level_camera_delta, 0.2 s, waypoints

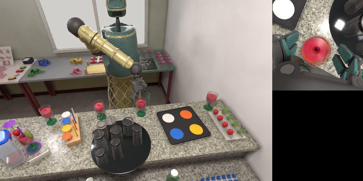R 19 722 805, 14 92 -36, -93 0 -37, 96. Base. Camera 1954, -2 61 79, 100 2 0

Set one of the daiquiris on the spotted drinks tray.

R501516500500500500500
